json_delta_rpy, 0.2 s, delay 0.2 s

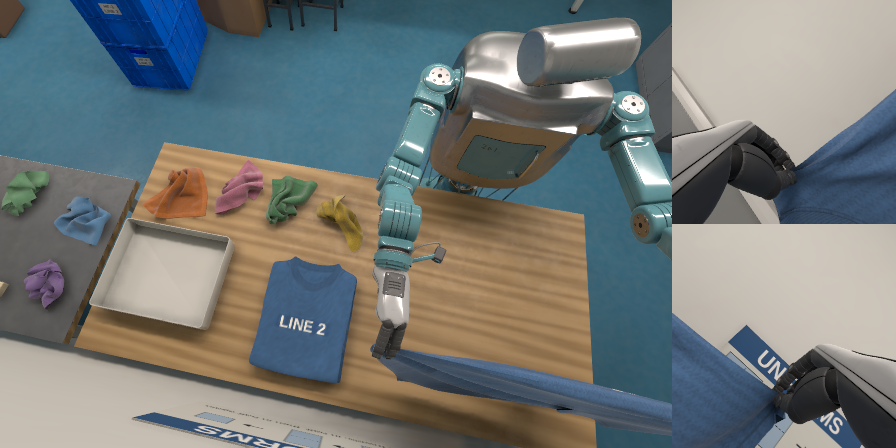R 772 -287 1326, 71 0 -70, 70 0 71, 0, tips 14 46 121, 22 54 125, 2 53 123. L 773 314 1324, 71 1 -71, -71 0 -71, 0, tips 15 -43 123, 21 -58 125, 4 -57 125. Base. Camera 816 -358 1982, -36 -8 -93, -20 98 -1

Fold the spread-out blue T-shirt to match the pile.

{}
